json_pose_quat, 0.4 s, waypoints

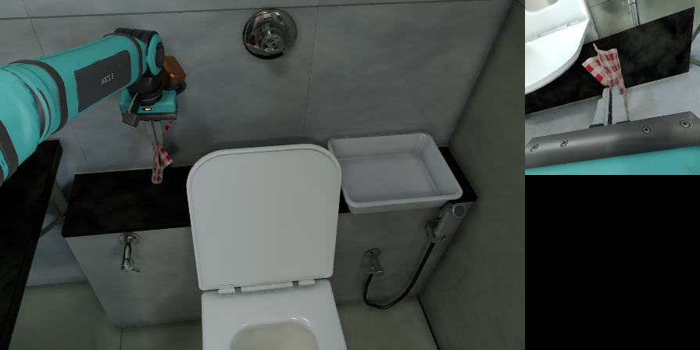R 684 -468 806, 5 -2 -100, 43 90 0, 2. Camera -58 -315 1464, 59 -34 -73, -48 -87 2
{"arm": {"position": [0.684, -0.468, 0.806], "rotation": [0.027, 0.221, 0.975, -0.006], "gripper": 0.002}}

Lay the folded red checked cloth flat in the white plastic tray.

{"arm": {"position": [0.651, -0.507, 0.906], "rotation": [0.025, 0.224, 0.974, -0.005], "gripper": 0.000}}
